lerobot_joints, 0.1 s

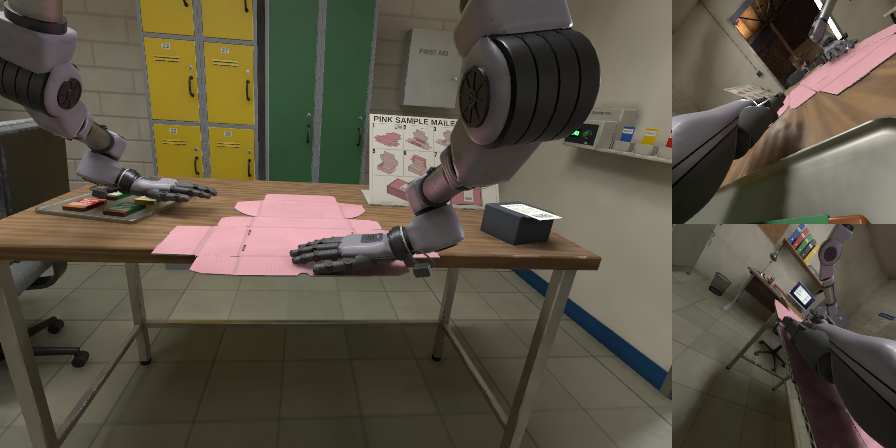R joints -36 12 98 79 -66 -115, 125 -149 755, 14 37 -92, 9 92 39, 30, tips 56 104 74, 30 143 97, 5 154 102, -20 145 98, -44 122 86. L joints 10 22 56 90 -85 -113, 379 262 784, 9 -48 -87, -12 86 -49, 30, tips 56 -104 74, 30 -143 97, 5 -153 102, -20 -145 98, -44 -122 86. Torso joints 585. Base. Camera -476 -131 1097, 94 -1 -33, 1 -100 6
{"right_j1.pos": -35.6, "right_j2.pos": 12.4, "right_j3.pos": 98.2, "right_j4.pos": 78.6, "right_j5.pos": -66.2, "right_j6.pos": -115.4, "right_grip.pos": 31, "right_thumb_x.pos": 55.7, "right_thumb_y.pos": 103.7, "right_thumb_z.pos": 74.4, "right_index_x.pos": 30.3, "right_index_y.pos": 143.1, "right_index_z.pos": 97.3, "right_middle_x.pos": 5.0, "right_middle_y.pos": 153.5, "right_middle_z.pos": 102.1, "right_ring_x.pos": -20.1, "right_ring_y.pos": 144.7, "right_ring_z.pos": 97.5, "right_little_x.pos": -44.3, "right_little_y.pos": 122.1, "right_little_z.pos": 85.6, "left_j1.pos": 9.5, "left_j2.pos": 22.3, "left_j3.pos": 56.0, "left_j4.pos": 90.3, "left_j5.pos": -84.6, "left_j6.pos": -112.9, "left_grip.pos": 31, "left_thumb_x.pos": 55.7, "left_thumb_y.pos": -103.7, "left_thumb_z.pos": 74.4, "left_index_x.pos": 30.3, "left_index_y.pos": -143.4, "left_index_z.pos": 97.1, "left_middle_x.pos": 5.0, "left_middle_y.pos": -153.2, "left_middle_z.pos": 102.1, "left_ring_x.pos": -20.1, "left_ring_y.pos": -144.6, "left_ring_z.pos": 97.7, "left_little_x.pos": -44.2, "left_little_y.pos": -121.6, "left_little_z.pos": 85.7, "t1.pos": 584.6, "forward.pos": 0.0, "left.pos": 0.0, "turn_left.pos": 0.0}

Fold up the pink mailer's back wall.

{"right_j1.pos": -35.4, "right_j2.pos": 12.6, "right_j3.pos": 96.0, "right_j4.pos": 81.9, "right_j5.pos": -64.5, "right_j6.pos": -121.9, "right_grip.pos": 30, "right_thumb_x.pos": 56.0, "right_thumb_y.pos": 103.3, "right_thumb_z.pos": 74.7, "right_index_x.pos": 29.8, "right_index_y.pos": 142.3, "right_index_z.pos": 97.3, "right_middle_x.pos": 5.0, "right_middle_y.pos": 153.0, "right_middle_z.pos": 102.5, "right_ring_x.pos": -19.8, "right_ring_y.pos": 144.2, "right_ring_z.pos": 97.9, "right_little_x.pos": -44.5, "right_little_y.pos": 122.0, "right_little_z.pos": 85.6, "left_j1.pos": 9.4, "left_j2.pos": 22.3, "left_j3.pos": 56.2, "left_j4.pos": 90.2, "left_j5.pos": -84.4, "left_j6.pos": -112.7, "left_grip.pos": 30, "left_thumb_x.pos": 56.1, "left_thumb_y.pos": -103.3, "left_thumb_z.pos": 74.7, "left_index_x.pos": 30.2, "left_index_y.pos": -143.4, "left_index_z.pos": 97.1, "left_middle_x.pos": 5.0, "left_middle_y.pos": -152.6, "left_middle_z.pos": 102.4, "left_ring_x.pos": -19.9, "left_ring_y.pos": -144.0, "left_ring_z.pos": 97.5, "left_little_x.pos": -44.2, "left_little_y.pos": -121.6, "left_little_z.pos": 85.7, "t1.pos": 584.6, "forward.pos": 0.2, "left.pos": -0.1, "turn_left.pos": 0.0}
